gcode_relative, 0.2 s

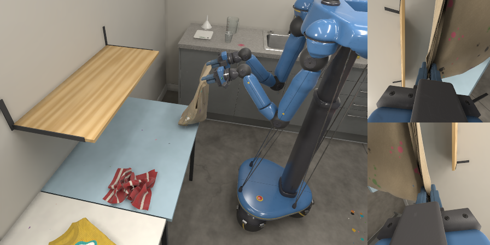R 561 -107 1130, 91 6 -41, 41 3 91, 13. L 559 81 1129, 91 -7 -41, -41 3 -91, 12. Base. Camera 413 1365 1851, 15 -77 -62, -98 -22 2

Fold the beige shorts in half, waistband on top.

T1 G91 G1 X0.3 Y0.0 Z15.1 A0.0 B0.0 C0.0 S0.0
T2 G91 G1 X-0.1 Y0.2 Z15.6 A0.0 B0.0 C0.0 S6.1
